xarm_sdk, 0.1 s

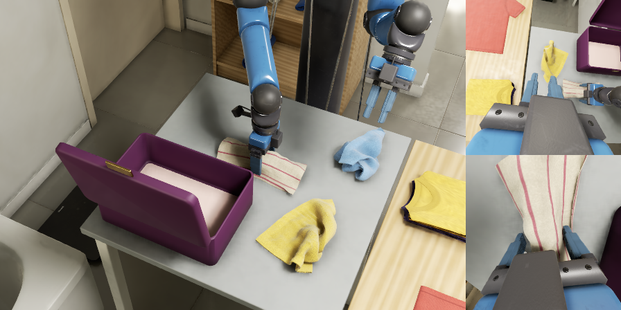R 465 68 15, 0 0 -100, 100 6 0, 78. L 463 338 309, 64 0 -77, -1 -100 0, 24. Base. Camera 1448 541 1225, -58 -34 -74, -50 87 0
right.set_servo_cartesian([464.7, 68.1, 15.1, 179.8, 0.1, 93.2])
right.set_gripper_position(708)
left.set_servo_cartesian([462.8, 337.6, 309.2, -180.0, -39.8, -0.3])
left.set_gripper_position(218)
base.move(0.0, 0.0, 0.0)

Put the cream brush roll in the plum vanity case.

right.set_servo_cartesian([464.7, 68.1, 14.7, 179.8, 0.1, 93.2])
right.set_gripper_position(346)
left.set_servo_cartesian([462.6, 337.4, 309.5, -180.0, -39.8, -0.3])
base.move(0.1, 0.1, 0.0)
